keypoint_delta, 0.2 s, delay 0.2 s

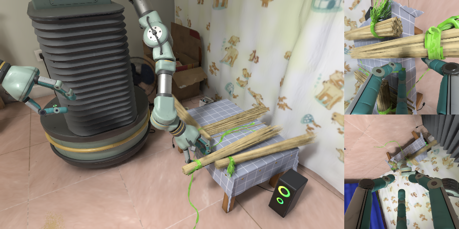R -304 305 533, 73 64 24, 37 -67 65, 36, tips 0 -26 147, 22 13 147, -22 13 147. L 116 590 613, 64 76 3, -50 46 -73, 34, tips 0 56 146, 8 -3 146, -9 -3 147. Camera 834, -1 56 83, 100 2 0

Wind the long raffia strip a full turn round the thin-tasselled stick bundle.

R500500500499503497502497503t500500500i500500500m500500500 L497465501503496511494507482t500500500i495500498m505502498
